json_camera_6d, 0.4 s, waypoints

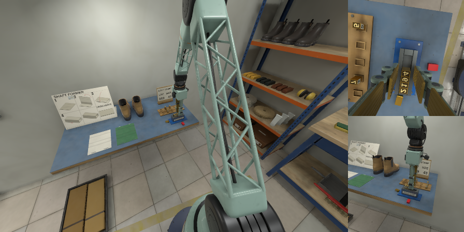R 45 -40 1061, 1 75 66, 41 60 -69, 36. Camera 1600, 0 -76 -66
{"arm": {"position": [0.045, -0.040, 1.061], "rotation": [0.910, -0.278, 0.307, 0.414, 0.598, -0.686], "gripper": 0.036}}

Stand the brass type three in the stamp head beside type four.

{"arm": {"position": [-0.025, -0.035, 1.039], "rotation": [0.928, -0.322, 0.185, 0.354, 0.613, -0.706], "gripper": 0.037}}
